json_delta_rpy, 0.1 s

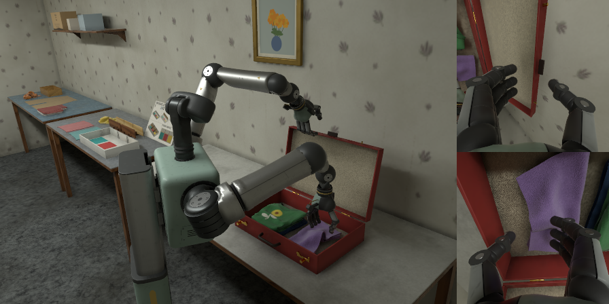R 584 16 99, 0 1 -100, -41 91 1, 59, tips 0 -40 145, 23 37 147, 0 37 147, -23 37 147. L 638 209 468, 64 30 -71, 65 27 71, 53, tips 0 36 145, 23 -35 146, 0 -35 147, -23 -35 147. Base. Camera -84 -1147 949, 23 90 -36, 96 -27 -6

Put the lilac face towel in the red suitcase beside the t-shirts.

{"right": {"position": {"x": 1.6, "y": -2.1, "z": 8.7}, "rotation": {"roll": -0.4, "pitch": 0.3, "yaw": 0.0}}}
